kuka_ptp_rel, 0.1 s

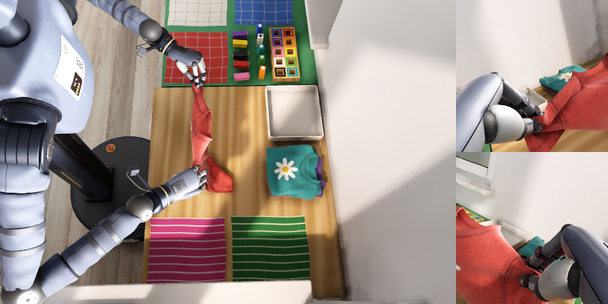R joints -17 60 -20 128 18 -14 50, 411 -175 944, 30 52 -80, 85 23 47, 0, tips 16 39 125, 22 53 126, 4 51 125, -12 47 122, -28 48 110. L joints -15 48 -22 130 22 -23 38, 411 131 945, 30 -52 -80, -85 23 -47, 0, tips 14 -43 125, 23 -52 126, 3 -51 127, -13 -47 122, -28 -49 109. Torso joints 775. Base. Camera 487 -534 1985, 2 37 -93, 100 -3 1

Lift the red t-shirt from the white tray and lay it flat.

R: PTP_REL {A1 4.16, A2 2.32, A3 -1.62, A4 0.90, A5 0.74, A6 -1.59, A7 2.90}
L: PTP_REL {A1 3.25, A2 0.78, A3 -0.03, A4 0.97, A5 2.05, A6 -2.71, A7 0.78}
SET_torso({t1 -1.5})
